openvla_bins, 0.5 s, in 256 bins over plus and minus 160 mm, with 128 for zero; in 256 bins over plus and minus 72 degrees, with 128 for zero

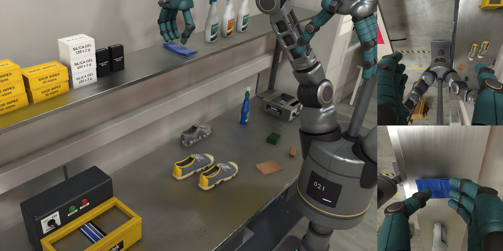R -53 -434 1833, -4 85 52, -72 -38 57, 50, tips 0 -39 232, 37 36 235, 0 39 235, -37 37 235. L 457 -214 1176, -4 85 53, -73 -38 56, 202, tips 0 120 232, 37 -117 234, 0 -117 234, -37 -117 234. Camera 1373, 5 -85 -53

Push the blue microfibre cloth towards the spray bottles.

150 120 115 137 123 136 59 128 128 128 128 128 128 128 128 128 128 128 128 128 128 128 128 128 128 255 128 128 128 128 128 128 128 128 128 128 128 128
